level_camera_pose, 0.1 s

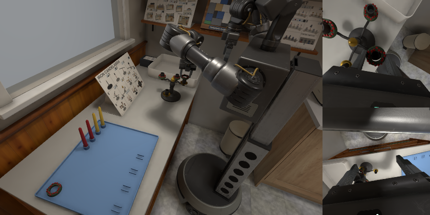R 343 304 788, 0 100 0, -30 0 -95, 110. L 214 557 1032, 2 97 26, 100 0 -8, 54. Base. Camera 766, 5 64 77, 100 -8 0
R586576447500600500470500405110 L554639508502597526600500492054 B500500500

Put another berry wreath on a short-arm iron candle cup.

L554640508502597526600500492045
